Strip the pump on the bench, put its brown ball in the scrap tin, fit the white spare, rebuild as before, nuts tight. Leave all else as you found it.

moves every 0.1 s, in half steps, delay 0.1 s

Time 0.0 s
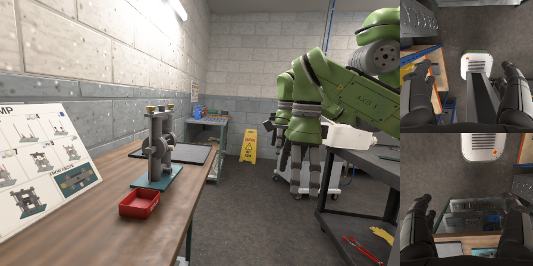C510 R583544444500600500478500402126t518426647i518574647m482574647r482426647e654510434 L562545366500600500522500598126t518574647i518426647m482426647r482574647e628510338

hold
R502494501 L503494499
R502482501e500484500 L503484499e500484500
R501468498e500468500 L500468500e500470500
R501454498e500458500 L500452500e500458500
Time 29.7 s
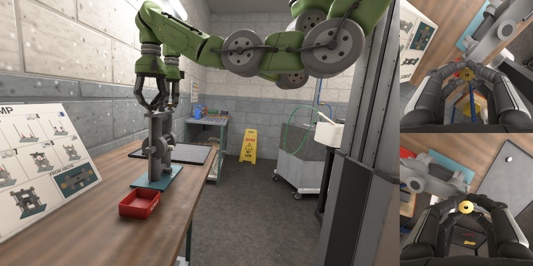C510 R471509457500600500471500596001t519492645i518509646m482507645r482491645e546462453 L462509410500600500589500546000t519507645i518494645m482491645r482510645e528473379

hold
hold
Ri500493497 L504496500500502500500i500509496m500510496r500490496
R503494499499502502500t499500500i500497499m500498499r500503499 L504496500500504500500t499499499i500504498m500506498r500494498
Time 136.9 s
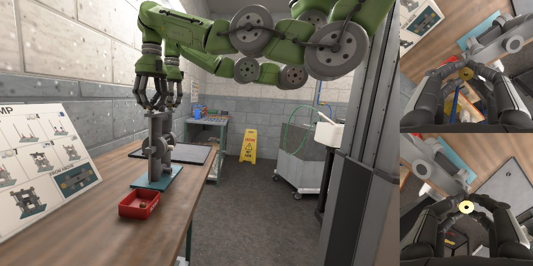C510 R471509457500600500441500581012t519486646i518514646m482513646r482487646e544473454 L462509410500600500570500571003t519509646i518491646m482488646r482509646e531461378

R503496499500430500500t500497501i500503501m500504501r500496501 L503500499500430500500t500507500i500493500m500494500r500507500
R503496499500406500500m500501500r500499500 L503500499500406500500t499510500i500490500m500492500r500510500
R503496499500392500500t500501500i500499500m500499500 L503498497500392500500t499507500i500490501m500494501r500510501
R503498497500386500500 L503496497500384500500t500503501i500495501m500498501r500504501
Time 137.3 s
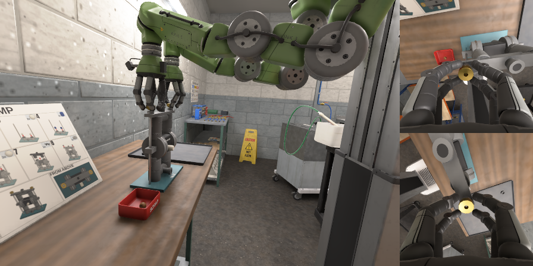C510 R471509457500600500408500539023t518481647i518519647m482519647r482481647e544470454 L463509411500600500524500597019t518518646i518483646m482482646r482517646e531464378

R503500497500386500500 L503498499500384500500i500500501
R503500499500386500500e500492500 L501498498500384500500t500499500e493510501
R502498501500386500500 L503498499500386500500r500499500
R502498501500384500500 L503498499499384502500
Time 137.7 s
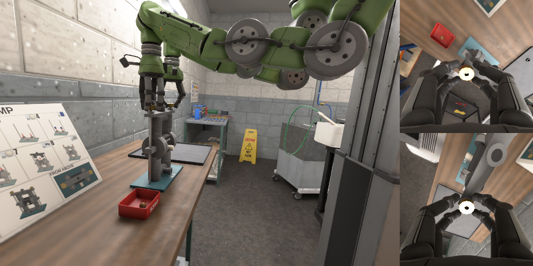C510 R471509457500600500409500460021t518481647i518519647m482519647r482481646e545467453 L462509410500600500444500583022t518519647i518481647m482481647r482519647e530468378

R503498499500384500500 L503498499499384502500
R503498497500386500500 L503498499500386500500
R503498497500386500500 L503498499500386500500
R503498499500386500500 L503498499500386500500
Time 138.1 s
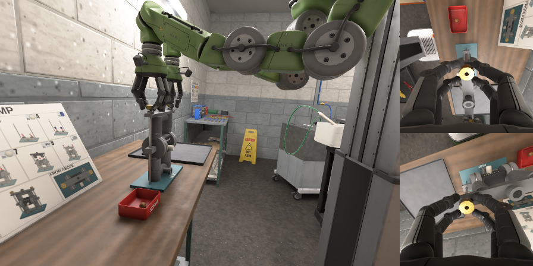C510 R471509457500600500478500402021t518481647i518519647m482519647r482481646e547463453 L463509410500600500400500504021t518518646i518481647m482481647r482519647e528473379

R503498499500386500500 L503498499500386500500
R503498499500384500500 L503498499500386500500
R503498499500384500500 L503498499500386500500
R503498499500384500500e488532501 L503498499500384500500e504472495
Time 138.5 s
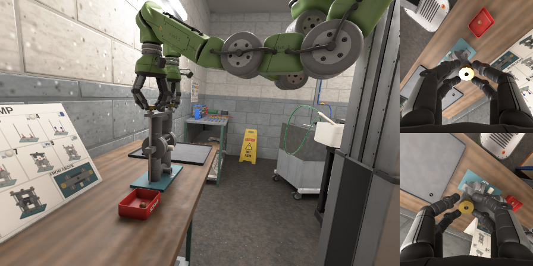C510 R471509457500600500549500413021t518481647i518519647m482519647r482481646e547460453 L462509410500600500422500437021t518518646i518481647m482481647r482519647e528474379

R503498499500386500500 L503498497500386500500
R503500497500384500500 L503498499502384501500
R503496499500384500500 L503498499502384501500
R503498499500386500500 L503498499500384500500
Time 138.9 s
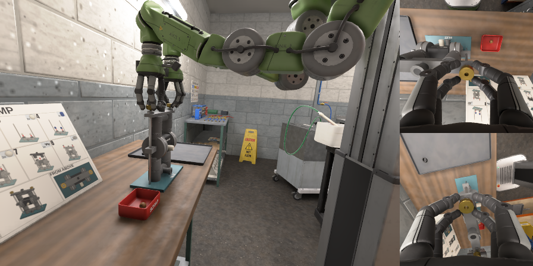C510 R471509457500600500597500477021t518481647i518519647m482518647r482481646e546462453 L463509410500600500493500400021t518518646i518481647m482481647r482519647e528472379

R503498499499386502500e493524501 L503498497500384500500e503476499
R503498499499384502500e491536500 L503498499500384500500
R505500498500384500500 L503498499500384500500
R504498500500384500500 L503498499500384500500
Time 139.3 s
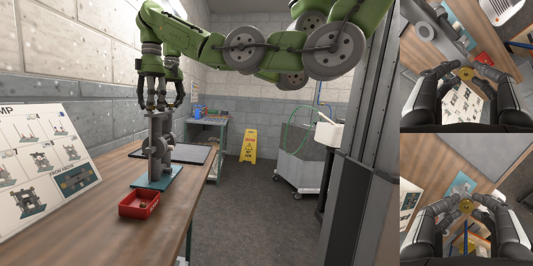C510 R471509457500600500583500556021t518481647i518519647m482518647r482481646e546464453 L463509410500600500569500428021t518518646i518481647m482481647r482519647e529471379

R503496499500386500500e493502501 L501496498500386500500e501484498
R503500499500386500500e493516501 L503500499500386500500
R503500497500388500500e494512499 L503498499501388503500e503490499
R503500499500402500500 L505500498499402502500
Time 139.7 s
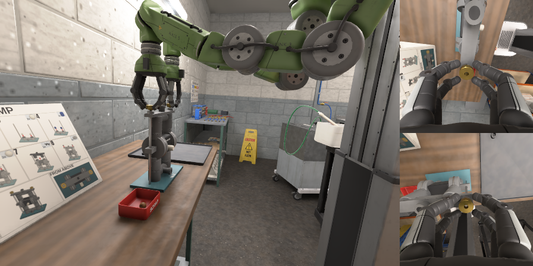C510 R471509457500600500516500599021t518481647i518518647m482518647r482481646e546464453 L462509410501600500600499502021t518518646i518481647m482481647r482519647e528471379

R503494499499424502500 L503494499500424500500
R504500500500456500500e497498501 L503502499500456500500
hold
hold
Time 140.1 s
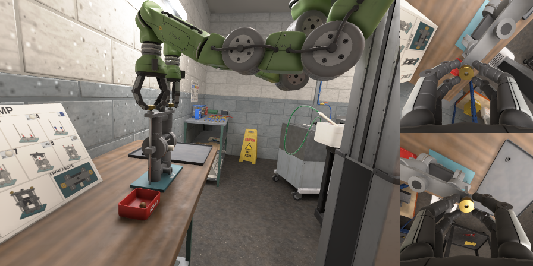C510 R471509457500600500470500595021t518481647i518518647m482518647r482481646e546463453 L462509410500600500589500546021t518518646i518481647m482481647r482519647e528472379

L503496499
Rt500503500i500496500m500497500r500502501 Lt500498500i500503500m500503500r500497500
R503498499500502500500t500505500i500494500m500495500r500504501 L505498498500502500500t500495500i500506500m500505500r500495500
R503498499500504500500t500505500i500494500m500495500r500505500 L503498497500504500500m500505500r500495500
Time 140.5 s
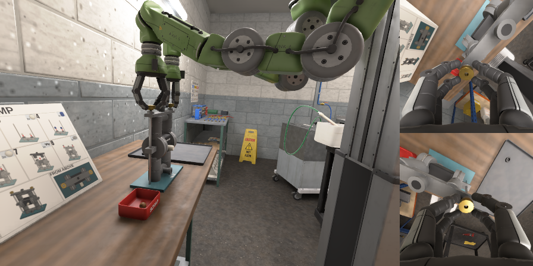C510 R471509457500600500471500596016t518484647i518516647m482516647r482483647e546463453 L462509410500600500589500545016t518516646i518484647m482483647r482517647e528472379

R503500499500510500500t500505500i500494500m500495500r500506500 L503498499502510501500t500495500i500506500m500505500r500495500
R501500498500518500500t500502499i500497499m500498499r500503499 L503500499502518501500t500495500i500505500m500505500r500495500
R503498499500538500500t500505498i500493497m500494497r500507497 L503500499500538500500t500498499i500505498m500504498r500496498
R503498499500560500500t500504498 L503498499500560500500t500495498i500510496m500509496r500491496
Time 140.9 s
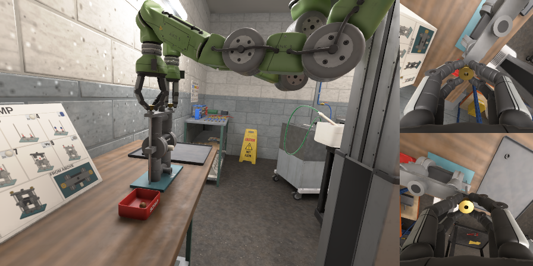C510 R471509457500600500480500598008t518487647i518511647m482512646r482488647e546464453 L462509410500600500593500536006t518511646i518489647m482488647r482512647e528472379

R503498499500586500500m500495498 L503498499500586500500t500492496i500514493m500513494r500487494
R503498499502604501500t500503499i500495498m500495499r500505499 L503498499500606500500e503476499
R503498499502614501500t500504498i500494497m500494498r500506498 L503496499500614500500i500511495
R503498499500616500500t500505498i500493497m500493497r500507497e496506500 L505496498500616500500e498486499
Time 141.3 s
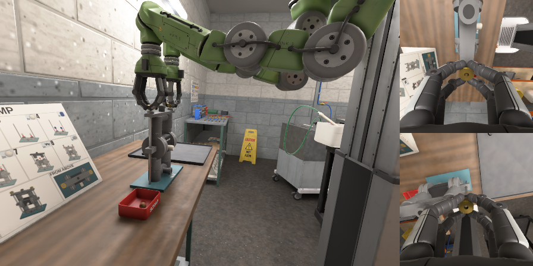C510 R471509457500600500543500590003t518489646i518508645m482510645r482490645e545467453 L462509410500600500596500473000t519508645i518492645m482492645r482509645e529469378

R503498499500616500500t500505498i500492496m500492496r500508496 L503496497500616500500
R503496499500616500500t500505498i500491496m500490496r500509496 L503496499500616500500
R503496499502616501500i500491496 L503496499500616500500
R503496499502616501500t500506498i500490496m500490496r500509496 L503496497502616501500
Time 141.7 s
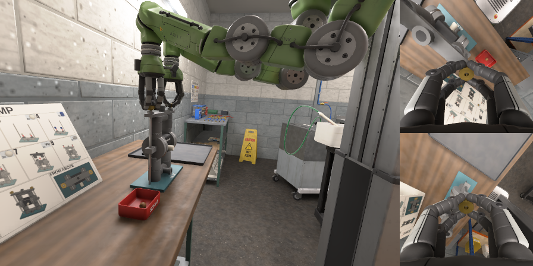C510 R471509457500600499596500529001t519491645i518508645m482509645r482491645e545469454 L462509410500600500545500411000t519508645i518492645m482492645r482509645e530466378

R503496499502616501500 L503496497502616501500
R503496499500616500500r500510496 L503496499499616502500
R503496499500616500500i500490496m500489496 L503496499499616502500e497490501
R503496499500616500500 L503496499500616500500e495500502
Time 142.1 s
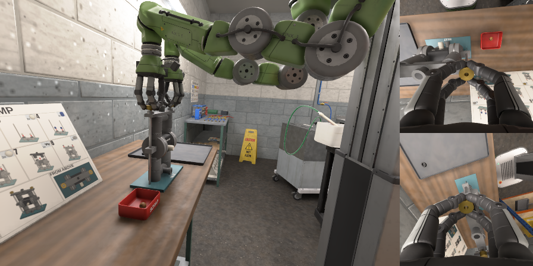C510 R471509457500600500586500448000t519491645i518507645m482509645r482492645e543474454 L462509410500600500464500407000t519508645i518492645m482492645r482509645e531462377

R503498499500616500500r500510496 L503496499500616500500
R503498499500616500500 L503496499500616500500e496496500
R503498499500616500500 L503496499500616500500e495502502
R503498499500616500500 L503496499500616500500e495504502
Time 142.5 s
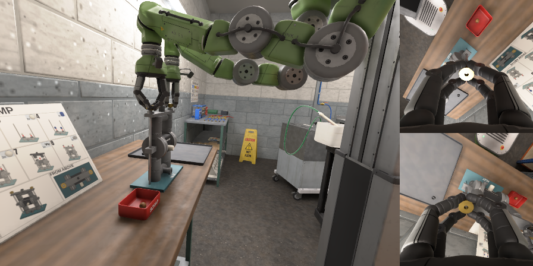C510 R471509457500600500519500402000t519491645i518507645m482508645r482492645e543474454 L462509410500600500406500465000t519508645i518492645m482492645r482509645e531462377

R503498499500616500500 L503496499500616500500
R503498499500616500500e496498500 L503496499500616500500e497498501
R504498500500616500500 L503496499501616503500
R504498500500616500500 L503496499502616501500
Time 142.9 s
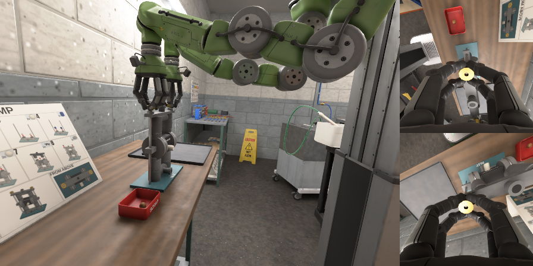C510 R471509457500600500441500420000t519491645i518507645m482508645r482491645e543474453 L462509410500600500411501545000t519508645i518492645m482492645r482509645e531462378

R504498500500618500500 L503496499500616500500
R504498500500618500500e506470501 L503496499500616500500e492510503
R504498500500616500500e504470500 L503496499499616502500e492524503
R503498499499616502500 L503496499502618501500
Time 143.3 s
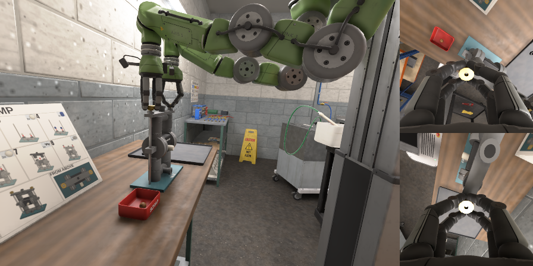C510 R470509457501600500400501490000t519491645i518507646m482508645r482492645e543472453 L462509410501600500473500596000t519508645i518492646m482492645r482509645e531461377

R504498500499616502500e493512501 L504496500500616500500e496498500
R504498500500614500500e500490500 L503496499500612500500e495504502
R504498500500598500500 L503496499500598500500
R503498499500576500500 L504496500502578501500
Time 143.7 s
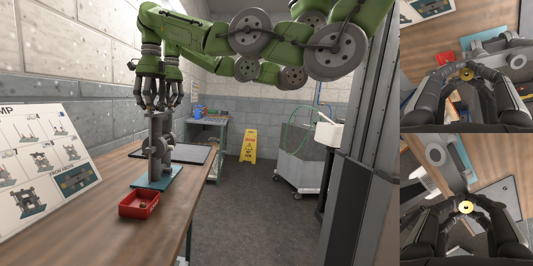C510 R470509457500600500425500566000t519491645i518507646m482508645r482492645e544471454 L462509410500600500551500586000t519508645i518492645m482492645r482509645e531463378

R503498497500544500500 L504496500502544501500
Rt499504498i501492496m501491496r501508496 L504496500500516500500t500496499i500509496m500508497r500492497
Rt499503499i501494497m501493497r501507497 Lt500495498i500510495m500509496r500490496
Rt499504499i501492497m501492497r501508497 Lt499498499i500507497m500506498r500494498
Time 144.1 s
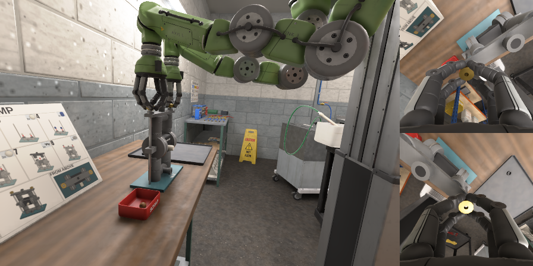C510 R470509457500600500445500583000t519491645i518507645m482508645r482491645e544472454 L462509410500600500573500568000t519508645i518492646m482492645r482509645e531461377

Rt499503499i501494498m501493497r501507497 Lt499498499m500506497r500493497
Rt500501499i500498499m500497499r500502499 L503496499500498500500t499501499i500504498m500503498r500497498
R504498500499498502500t500499500i500500499m500500499r500499500 L503496499500496500500t500506501i500496500m500496500r500504500
R504498500500492500500t500499500i500501500m500501500r500499500 L503496499500492500500t500509501i500491501m500491501r500508501
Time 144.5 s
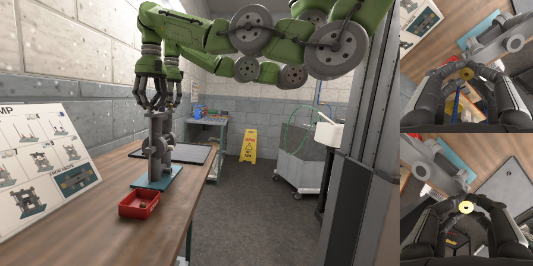C510 R471509457500600500445500583002t519491646i518508646m482509646r482491646e544472454 L462509410500600500572500569002t519509645i518491646m482491645r482510646e531461377

R503498499500482500500t500498500i500501500m500501500r500498500 L504496500500482500500t500509501i500490501m500491501r500509501
R503498499500456500500t500497500i500502500m500502500r500498500 L504500500500456500500t500505501m500492501r500507501
R503498499500430500500t500493500i500507500m500507500r500494500 L503502497500430500500i500497500m500497500r500503500
R503498499502408501500t500492501i500508500m500509501r500492501 L503500497500408500500
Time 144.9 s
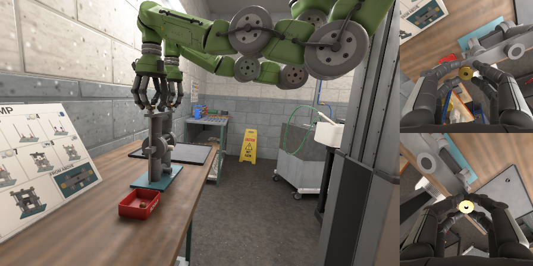C510 R471509457500600500423501563010t519486646i518513646m482512645r482487646e544470454 L463509411500600500549500587022t519519647i518481647m482481646r482519647e531463378

R503498499499392502500i500508500m500509501r500494501 L502498496500392500500
R503498499500386500500t500498500i500504500m500504501 L503498499500386500500
R503498499500386500500i500501500m500501500 L503498499500386500500
R503498499500386500500t500501500m500499500 L503500499500386500500
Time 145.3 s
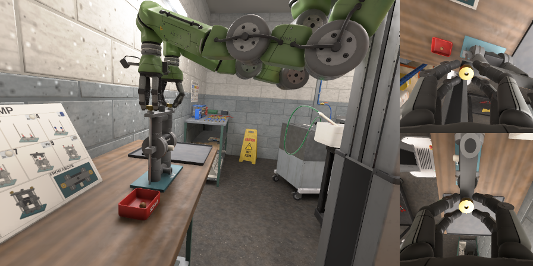C510 R471509457500600500400500499022t519481646i518519646m482519646r482482647e545468454 L462509410500600500482500598021t519519647i518481646m482481646r482519646e530466378

R503498499500384500500 L503498499500384500500
R503498499500386500500 L503498499500386500500
R503498499500386500500 L503498499500386500500
R503498499500384500500 L503498499500386500500
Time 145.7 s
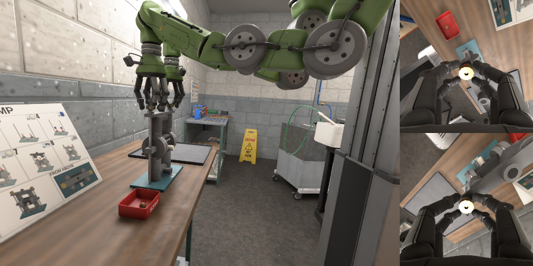C510 R471509457500600500433500426021t519482646i518519646m482518646r482482647e546464453 L462509410500600500415500553021t519519647i518481646m482481646r482519646e529471378

R503498499500384500500 L503498499500386500500
R503498499500386500500 L503500499500384500500
R503498499499386502500 L503500497500384500500
R503498499499386502500 L503498497500386500500
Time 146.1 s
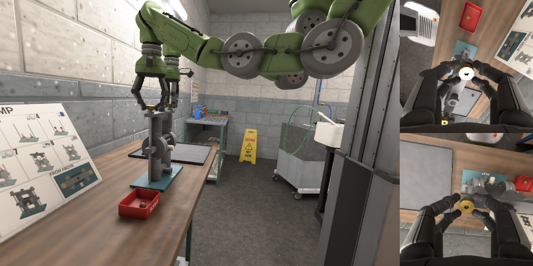C510 R471509457500600500509500400021t519482646i518519646m482518646r482482647e547460453 L462509410500600500404500474021t519519647i518481646m482481646r482519646e528474379

R505498498500384500500e488536501 L503496499500386500500e503468497
R503498499502384501500 L503498499500386500500
R503500497500386500500 L503498499500384500500
R503498499500386500500 L503498499500384500500
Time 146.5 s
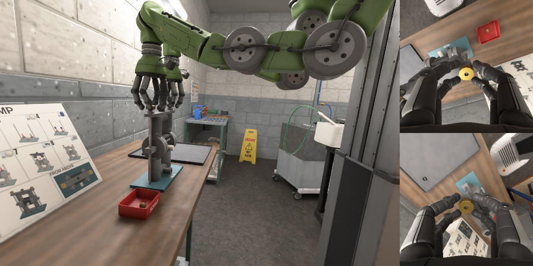C510 R471509457500600500579500439021t519482646i518519646m482518646r482482647e547463453 L463509410500600500453500412021t519519647i518481646m482481646r482519646e529472379

R503498499500384500500 L503498499500384500500
R503498499500384500500e491526500 L503498499500386500500e502480496
R503498499500384500500e489536500 L503498499502386501500
R505500498499386502500 L503498499502384501500
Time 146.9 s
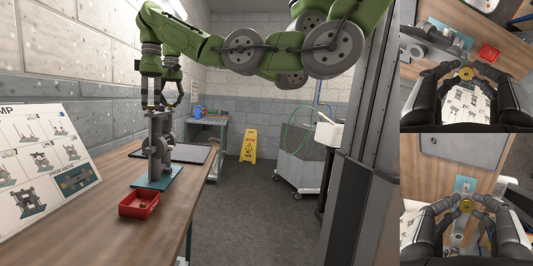C510 R470509457500600500598500518021t519482646i518519646m482518646r482482647e546461453 L462509410500600500534500406021t519519647i518481646m482481646r482519646e528472379

R503498499499386502500 L503498497500384500500
R503496499500386500500 L503496499500386500500
R503500499500384500500e491510500 L503500499500386500500e503476497
R503498499500384500500e488524501 L503498499500384500500e506466496
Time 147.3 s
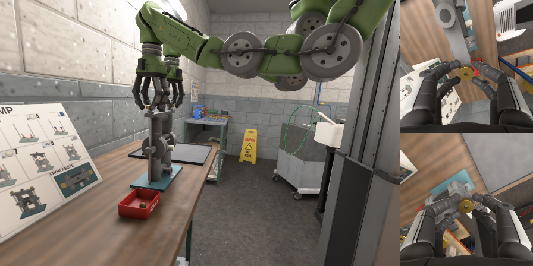C510 R471509457500600500544500590021t519482646i518519646m482518646r482482647e546462453 L462509410500600499596499471021t519519647i518481646m482481646r482519646e528472379

R503500499500388500500 L503498499502388501500
R503500497500404500500e497496501 L503500497502402501500
R503498499499424502500 L503498499499424502500e494512504
R503498499500456500500 L503498499500456500500
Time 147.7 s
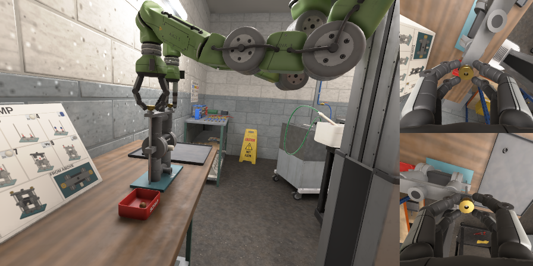C510 R471509457500600500483500599021t519482646i518519646m482518646r482482647e546463453 L462509410500600500594500534021t519519647i518481646m482481646r482519646e528472379

hold
R503500499500498500500
hold
Rt500502500i500498500m500498500r500503500 Lt500497500i500503500m500502500r500498500
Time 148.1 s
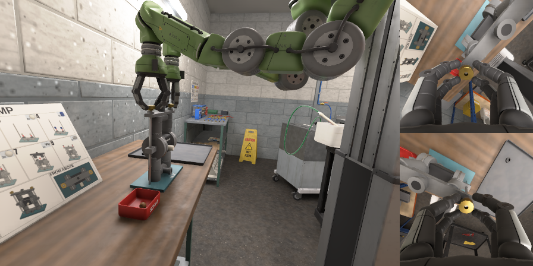C510 R470509457500600500470500595021t519482646i518519646m482518646r482482647e546462453 L462509410500600500589500546021t519519647i518481646m482481646r482519646e528472379

R505498498500502500500t500504500i500496500m500496500r500505500 L503498499499502502500t500495500i500505500m500504500r500496500
R503498499500506500500t500504500r500505500 L503498499499506502500t500495500r500496500
R503498499500510500500t500504500i500496500m500496500r500505500 L503498499500510500500t500495500i500505500m500504500r500496500
R503498499500518500500t500504500i500496500m500496500r500505500 L503498499500518500500t500495500i500505500m500504500r500496500
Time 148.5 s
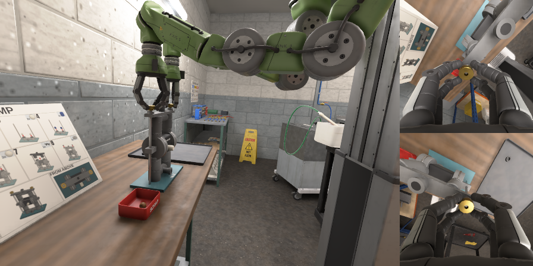C510 R471509457500600500474500597013t519487646i518515646m482515646r482487647e546462453 L462509410500600500591500542011t519513647i518486647m482485646r482515646e528472379

R503500499500538500500t500504500i500496500m500496500 L502498496500538500500m500504500r500496500
R503498499500560500500i500496500m500496500 L503500497500560500500i500503500m500504500r500496500
R503498499502586501500t500502499i500498499m500497499r500504498 L503500499500586500500t500498499i500504499m500503499r500497499
R503498499502604501500t500505497i500494497m500493497r500508496 L503498499500604500500t500495497i500509496m500506497r500493497
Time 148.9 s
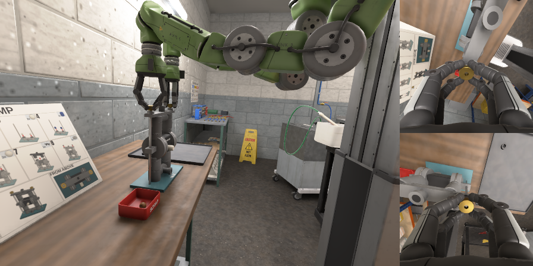C510 R471509457500600500505500600006t519489647i518511646m482511646r482490647e546464454 L462509410500600500599500512004t519509647i518489647m482489646r482512647e529471379

R503498499500614500500t500508496i500489495m500489495r500513494 L503498499500614500500t500492496i500512494m500510495r500489495
R502498501500616500500r500511495 L503498499500614500500r500489495
R502496501500616500500t499507497m500490496 L503496499500616500500i500511495
R503496499502616501500r500510496 L503496497500616500500
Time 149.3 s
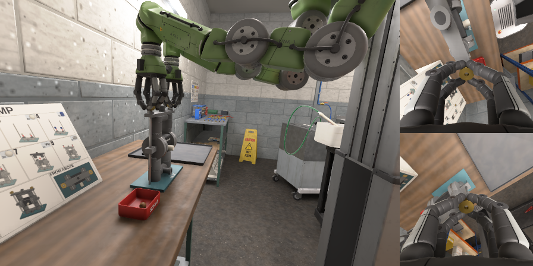C510 R471509457500600500576500565002t519491645i518509645m482509645r482493645e545469454 L462509410500600500577500436000t519507645i518491645m482491645r482510645e530468378

R503496499502616501500 L503496497500616500500
R504496500500616500500 L503496499499616502500
R504496500500616500500 L503496499500616500500
R503496499500616500500 L503496499500616500500e497488501
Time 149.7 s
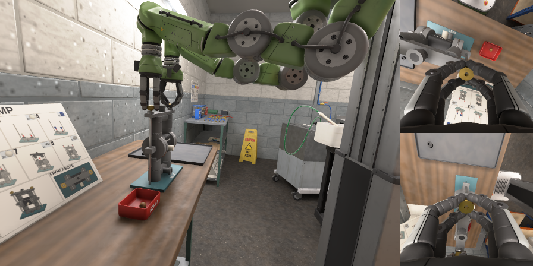C510 R471509457500600500599500487002t519491645i518509645m482509645r482493646e544473454 L462509410500600500504500400000t519507645i518491645m482492645r482510645e531464378

R503496499500616500500 L503496499500616500500
R504496500500614500500e496496500 L503496499499616502500e496502500
R504498500500616500500e497494501 L503496499500616500500e495506502
R504496500500616500500 L503496499500616500500
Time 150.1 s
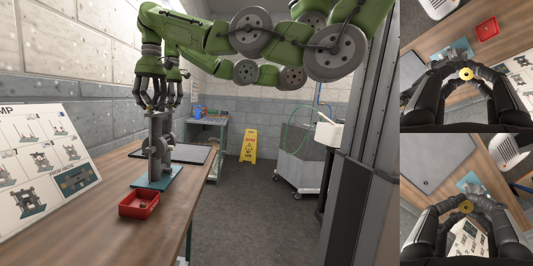C510 R471509457500600500558500418002t519491645i518509645m482509645r482493646e543475454 L462509410500600500429500430000t519507645i518491646m482492645r482509645e531462377

R504496500500616500500e495500502 L503496499500616500500e496498500
R503498499500616500500e496496500 L503496499500616500500e496502500
R504496500500616500500 L503496499500616500500
R504496500500618500500 L503496499500616500500
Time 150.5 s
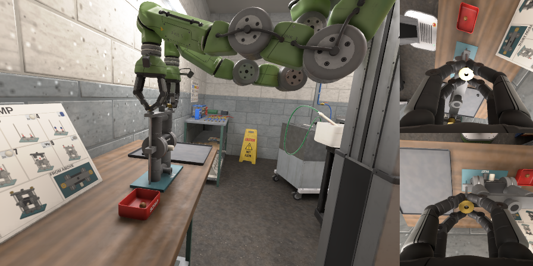C510 R471509457500600500478500402002t519491645i518509645m482509645r482493646e543474454 L462509410500600500400500505000t519506645i518491646m482491645r482509645e531462378

R503498499500618500500 L503496499502616501500
R503496499500616500500e504470502 L503496499502616501500e493514501
R503496499500616500500 L503496499501616503500
R503498499499616502500e496496498 L503496499499616502500e495510502
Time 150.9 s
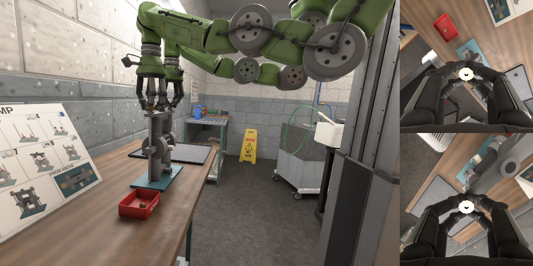C510 R471509457500600500413500451002t519491645i518509645m482509646r482493646e544473453 L462509410500600500436500577000t519506645i518491646m482491645r482509645e531461377

R503496499499616502500e496504500 L503496499500618500500e495504502
R503496499500616500500 L503496499500616500500
R503496499500616500500e491504500 L503496499500616500500e497498501
R503496499499614502500e502486501 L503496499500614500500e495504502
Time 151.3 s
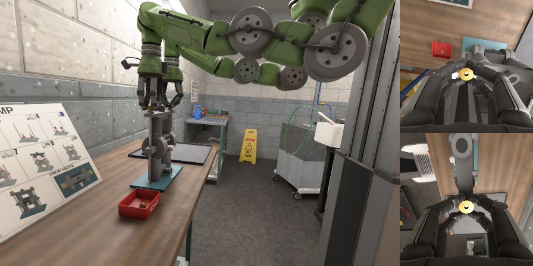C510 R471509457500600500409500541002t519491645i518509645m482509646r482493646e543473453 L462509410500600500525500597000t519506645i518491646m482492645r482509645e531462377

R503496499499598502500 L503496499500598500500
R503498499500576500500 L503496499500576500500
R503496499500544500500 L503496499500544500500
R503496499t500505498i500493497m500492496r500508496 L503496499t499496498i500508496m500506498r500493497
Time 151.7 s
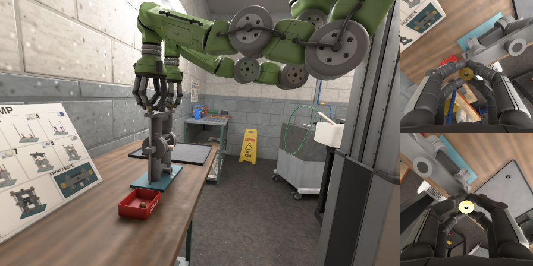C510 R471509457500600500444500583002t519491645i518509645m482509646r482493646e544472454 L462509410500600500572500569000t519506645i518492646m482491645r482509645e531461377

Rt500504499i500495498m500493497r500507497 Lt499498499i500506497m500504499r500495498
Rt500505498i500493497m500492496r500508496 L503496499500500500500t499497499i500507497m500505498r500494497
Rt499504498i500495498m500494497r500506497 Lt499497499i500507497m500504498r500494498
hold
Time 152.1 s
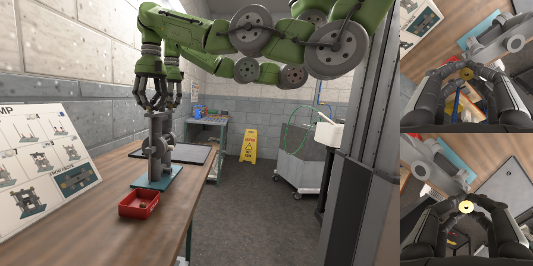C510 R471509457500600500444500583002t519491646i518509645m482509645r482493646e544473454 L462509410500600500573500569000t519507645i518491646m482491645r482510645e531461377

hold
hold
R503496499
hold
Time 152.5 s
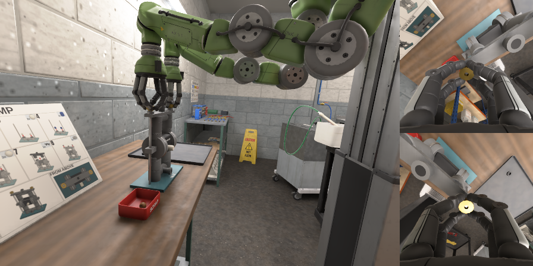C510 R471509457500600500444500583002t519491646i518509645m482509645r482493646e544473454 L462509410500600500573500569000t519507645i518491646m482491645r482510646e531461377

hold
Rt500502499i500498499m500497499r500503499 Lt499498499i500505498m500503499r500495498
R503496499500498500500t500501500i500499500m500499500r500501500 L503496499500498500500t499503500i500499499m500498500r500501499
R503496499500492500500t500499500i500501500m500501500r500499500 L503496499500492500500t499509501i500493501m500493502r500506501
